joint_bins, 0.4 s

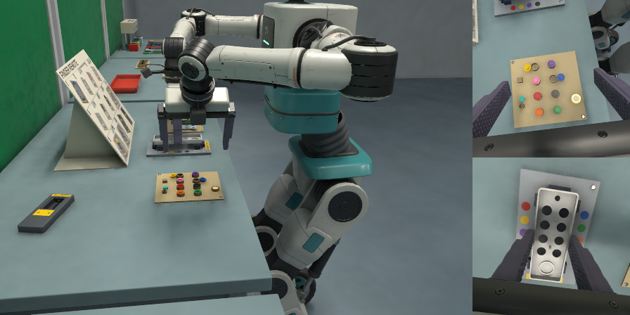R joints 93 15 -100 99 -89 81 80, 407 -7 844, 0 0 -100, 6 -100 0, 53. L joints 44 90 -44 120 -62 72 -61, 348 276 919, 4 -55 -84, -100 -6 0, 128. Torso joints 314. Base. Camera 334 1197 1252, -8 -93 -37, -100 8 2

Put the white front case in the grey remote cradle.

126 128 126 128 125 126 129 101 128 128 128 128 128 128 128 255 128 128 128 128
